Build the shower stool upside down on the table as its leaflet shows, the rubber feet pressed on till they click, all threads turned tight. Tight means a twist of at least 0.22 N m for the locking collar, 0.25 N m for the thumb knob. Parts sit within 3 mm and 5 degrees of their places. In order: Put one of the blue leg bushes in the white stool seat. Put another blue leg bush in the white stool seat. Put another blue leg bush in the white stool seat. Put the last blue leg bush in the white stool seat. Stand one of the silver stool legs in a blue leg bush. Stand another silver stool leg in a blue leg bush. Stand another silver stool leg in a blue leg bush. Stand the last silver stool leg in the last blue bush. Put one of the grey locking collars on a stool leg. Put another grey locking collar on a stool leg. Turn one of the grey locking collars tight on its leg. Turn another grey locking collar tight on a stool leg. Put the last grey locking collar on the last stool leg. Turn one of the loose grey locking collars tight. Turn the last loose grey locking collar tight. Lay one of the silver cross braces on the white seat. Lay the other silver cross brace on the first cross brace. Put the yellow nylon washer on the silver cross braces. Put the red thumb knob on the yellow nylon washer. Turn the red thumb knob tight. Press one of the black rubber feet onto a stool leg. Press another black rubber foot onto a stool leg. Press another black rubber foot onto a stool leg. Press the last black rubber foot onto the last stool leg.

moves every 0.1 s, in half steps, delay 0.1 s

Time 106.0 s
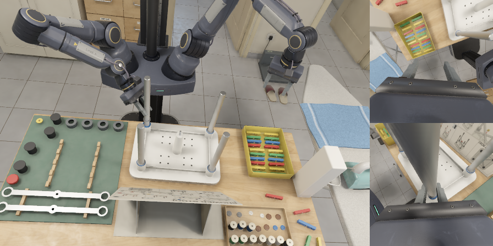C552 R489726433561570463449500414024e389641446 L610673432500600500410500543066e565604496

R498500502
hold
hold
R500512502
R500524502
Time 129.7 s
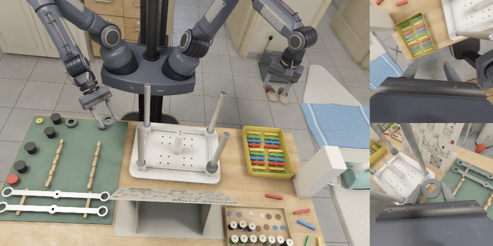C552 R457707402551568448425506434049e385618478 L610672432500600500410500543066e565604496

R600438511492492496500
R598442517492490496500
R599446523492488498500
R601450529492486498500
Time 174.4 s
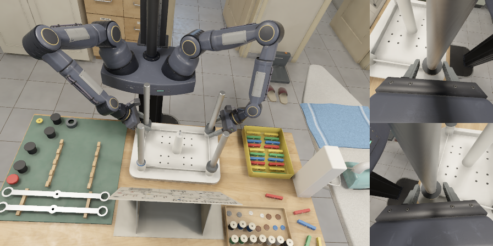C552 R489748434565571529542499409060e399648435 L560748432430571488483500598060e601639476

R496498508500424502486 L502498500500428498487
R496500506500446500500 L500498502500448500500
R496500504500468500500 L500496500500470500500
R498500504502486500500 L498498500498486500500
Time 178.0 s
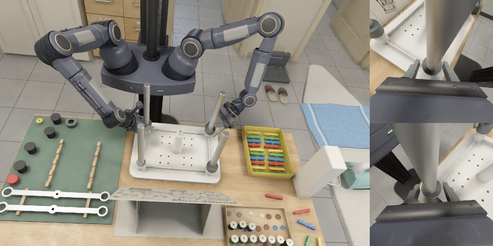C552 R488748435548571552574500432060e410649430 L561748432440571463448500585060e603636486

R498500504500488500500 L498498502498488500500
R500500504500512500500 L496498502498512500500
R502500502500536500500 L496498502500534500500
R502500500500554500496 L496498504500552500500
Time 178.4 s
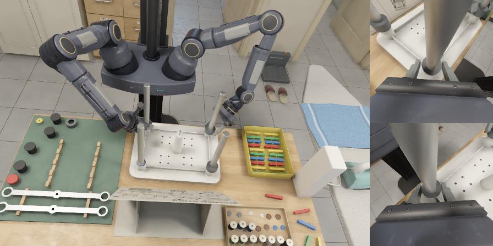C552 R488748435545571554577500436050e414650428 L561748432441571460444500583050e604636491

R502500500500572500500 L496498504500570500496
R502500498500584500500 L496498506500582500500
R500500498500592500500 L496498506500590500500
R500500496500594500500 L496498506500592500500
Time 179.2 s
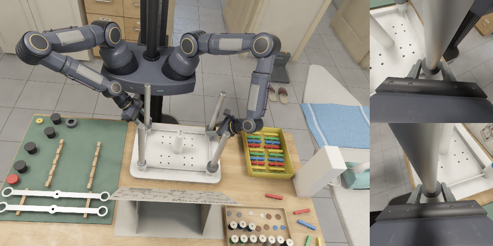C552 R489748433566571476467499406049e389657437 L561748434440571538554500584050e596644462

R496500500500554498500 L502498504500554500500
R498500502502536498500 L502498502500534500500
R500500502502510500500 L500498502500508500500
R500500504502484500500 L498498500500486500500
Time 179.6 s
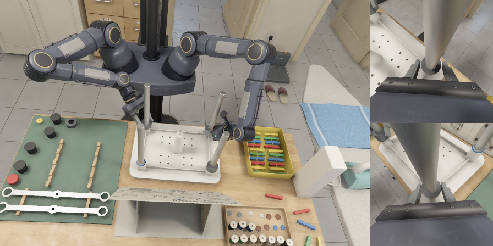C552 R489748433555571455437500422054e392671432 L561748434457571556579500562061e591647453

R502500504500458500500 L498498500500460500500
R502500506500436500500 L496498500498438500500
R502498506500420500500 L496498500498422500500
R500498508500412500500 L496498498500416500500
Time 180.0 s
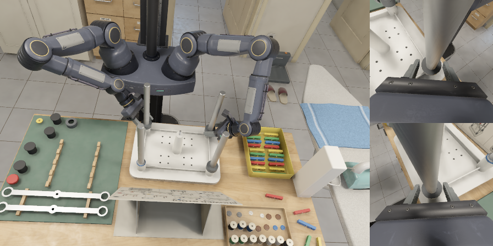C552 R489748433566571476466499406060e389661435 L561748434441571539555500584061e594645458

R498498508500406500500 L498498494500410500500
R498498508502398500500e565464482 L498498494500404500500
R496498508502394500500e579488468 L500498496498400500500
R496498508502400500500 L502498496498404500500
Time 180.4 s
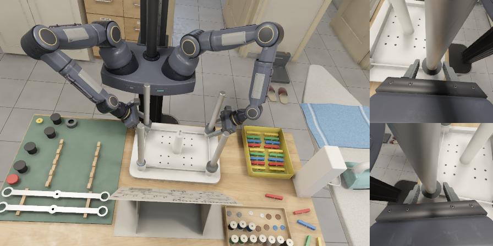C552 R489748434566571524535499406060e397649436 L560748433430571494491500600061e600639474

R494498508500414500486 L502498498500416500486
R496500508500438500500 L502500500500440500500
R496500506500460500500 L500498500500462500500
R498498504500488502500 L498498502498490500500
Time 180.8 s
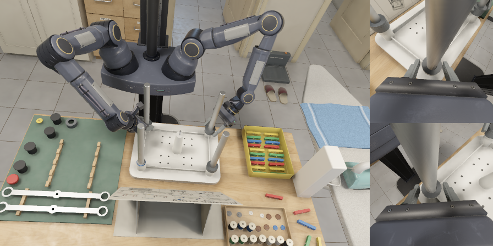C552 R488748435544571555579499438060e411651429 L561748432443571459441500581052e604636490

R500498500500514500500 L498498502498514500500
R500498502500538500500 L496498502500538500500
R500498500500556500500 L496498504500556500496
R502498500500574500496 L494498504498572500500
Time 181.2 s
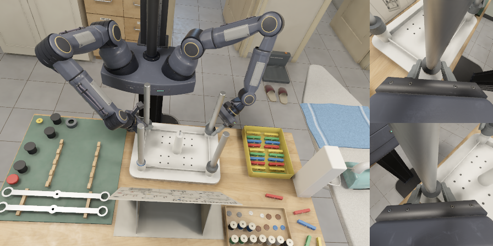C552 R489748435551571548569500428050e410651429 L561748432437571467453500588050e603636488

R502498498500586500500 L494498506498582500500e484518421
R502498496500592498500 L494498506498590500500
R500498496500596498500 L496498508498594500500
R498500496500592498500 L496498506498590500500
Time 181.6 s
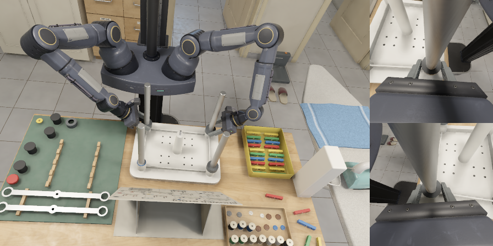C552 R489748434570571508512499401050e397648436 L561748433430571509512500599050e600640473

R498500498500586498500 L496498506500586500500
R496498498502580498500e478594485 L498498506500580500500
R496498500502568498510 L498498504500568502511
R498498502502552498500 L500498504500550502500
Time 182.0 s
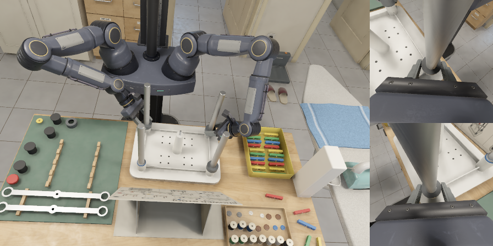C552 R489748433562571467453499412050e388662436 L561748434447571546565500576050e594646458

R500498502500532498500 L500498504500532500500
R500498504500506498500 L500498502500508500500
R500498504500482498500e482478513 L498498502498484500500
R502500504502456500500 L498498502498458500500
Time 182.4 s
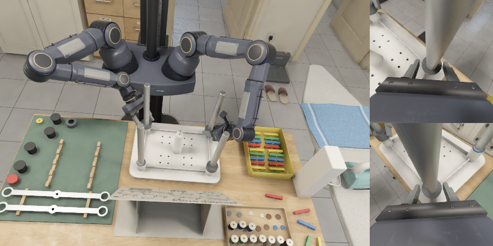C552 R488748433556570457440499420060e392672432 L561748434455571555577500564061e591647453

R504500504502434500500 L496498500500436500500
R502500506500420500500 L498500498500422500500
R500498508500414500500 L498498496500416500500
R498498508500410500500 L498498496500414500500
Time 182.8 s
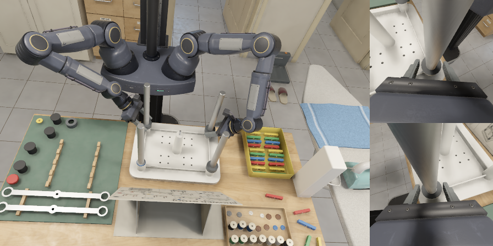C552 R489748434570571487483500401060e389657437 L561748434435571528540500592061e597644462

R498498506500400500500e571460482 L498498494500406500500e518468577
R494498508500396500500 L500498494498402500500
R494498508500402500500 L502496496498406500500
R494500508500414502487 L502498498500418500486
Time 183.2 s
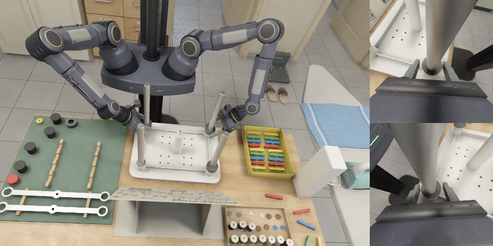C552 R489748434561571536551499414060e402648434 L561748432432571481473500596061e601638478

R496500506502436502500 L500498500500438500500
R498500504502458502500 L500498500500460500500
R498500504500480500500 L500498502498480500500
L498498500
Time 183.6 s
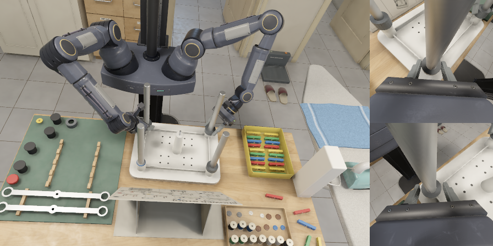C552 R488748435541571558582500442060e414652428 L561748432445571456437499578050e605637492

R498498502
R498498502500500500500 L498498502500502500496
hold
hold
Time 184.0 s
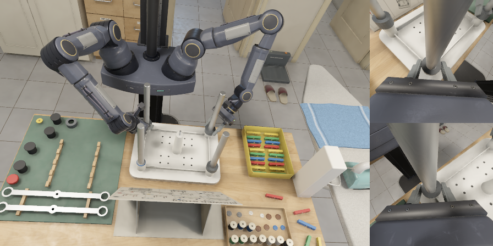C552 R488748435540571558582500443050e415652428 L561748432445571455437500577050e605637493

hold
R498498502500510500496 L498498502500510500500
R500500502500522500500 L498498502500520500500
R500500502500538500500e472486513 L496498504500536500500
R500500500500554500500 L496498504498554500500
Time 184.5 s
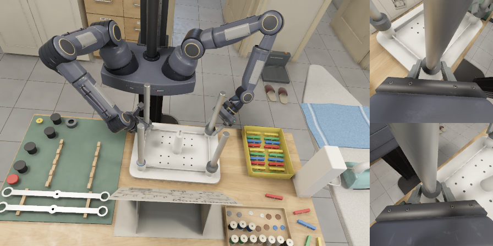C552 R488748435544571555578500437049e412651428 L561748432442571460442500582050e604637490

R502500498500572500500 L496498504498570500500
R502500498500586500500 L496498504498582500500e482516419
R500500496500592498500 L496498506498588500500
R498500496500594498500 L496498506498594500500
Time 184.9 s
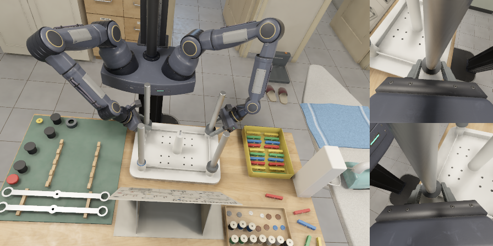C552 R489748434565571527538500408049e401648434 L561748433430570491486500599050e601639477

R498500496500590500500 L496498506498590500500
R496500498500588500500 L498498504498586500500
R496500498500578500500e489578480 L498498504498576500500
R496500500502568500511 L500498504498566500511
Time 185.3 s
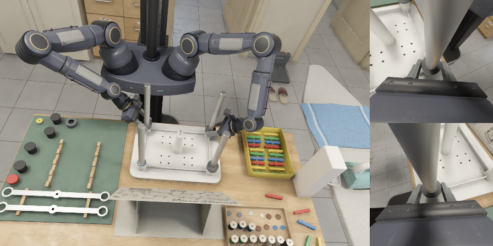C552 R489748433568571479472499404050e388658437 L561748434439570536550500587050e596645461

R496500500502550498500 L500498502498548500500
R498500502500532498500 L500498502500530500500
R500498502500506500500 L500498500500506500500
R502498502502482500500 L498498500498484500500
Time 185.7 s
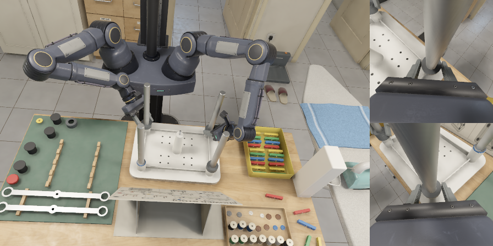C552 R488748433555570455437499422059e392671431 L561748434456571556578499562060e591647453

R502500504500454500500 L498498502498456500500
R502500506500432500500 L496498500500434500500
R502498506500416500500 L496500498500420500500
R500498508500410498500 L496500496498414500500
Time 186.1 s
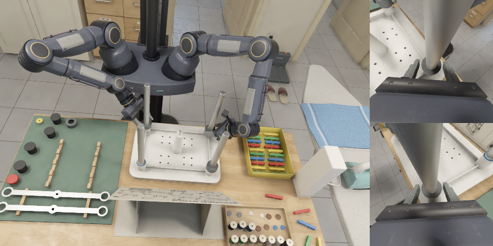C552 R489749433565571473462499408061e390660435 L561748434443571541558500581061e595645459

R498498508500406500500 L498498496498410500500
R496498508500396500500e569470478 L498496496500400502500
R496498508500396502500 L500498494500400502500
R496498508502402500500 L502498496500406500500e514478578
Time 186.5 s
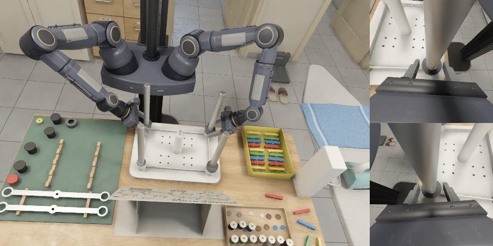C552 R489748434568571520529499404061e398649435 L560748433429571497496500600061e601640475

R494498508502416502486 L502498498500420500486
R496500506500440500500 L500498500500444500500
R498500504500464500500 L500498500498466500500
R498500504500484500500 L498498500498484498500
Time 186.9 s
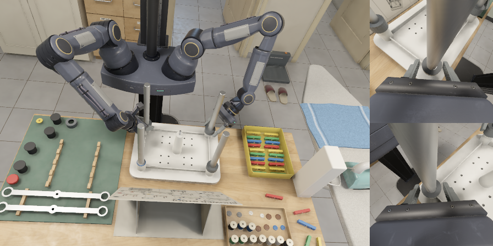C552 R488748435544571555578500437061e412652428 L561748432442571460442499582060e604637490

hold
hold
L498498502500502500495
R498498504500500500496
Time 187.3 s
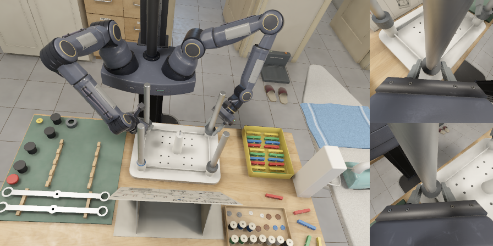C552 R488748435540571558582500443049e414653427 L561748432445571455436500577050e605637493

hold
hold
R500498504500506500500 L500498502500504500500
R500498502500514500500 L498498502500512500500
R500498502500524500500 L498498502500524500500
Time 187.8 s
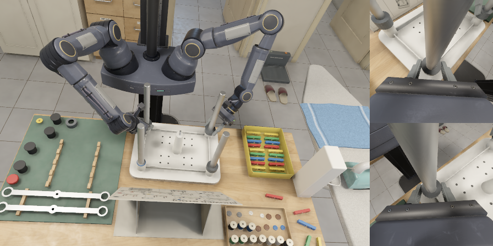C552 R488748435541571558582500442049e414653428 L561748432445571456438500578050e605637492

R500500500500536500500 L496498502500536500500
R500500500500548500500 L496498504500548500500
R500500500500558500500 L496498504500558500500
R500500498500566500500 L496498504498566500500
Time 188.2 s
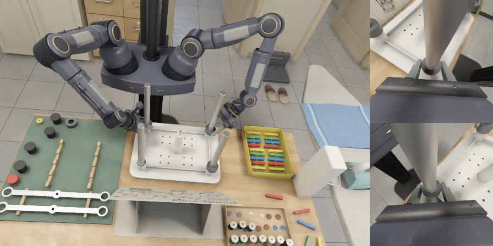C552 R489748435554571546565500424049e407651430 L561748432436571471459500591050e603637485

R500498498500570500500 L496498504498570500500
R498498498500576500500 L496498506500576500500
R498498496500578500500 L496498506500580500500
R498500494500580500504 L496498508500582500507e474526427
